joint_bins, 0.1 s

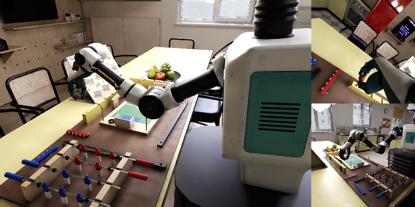R joints 57 2 73 1 -88 0, 693 -254 913, -1 0 -100, 100 -1 -1, 15, tips 15 32 124, 24 61 125, 6 62 125, -10 43 56, -22 42 51. Torso joints 266. Base. Camera 123 421 1286, 27 -85 -45, -95 -30 0

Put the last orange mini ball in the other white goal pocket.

130 129 123 129 131 128 1 128 128 128 128 128 128 128 128 128 128 128 128 128 128 128 128 120 133 128
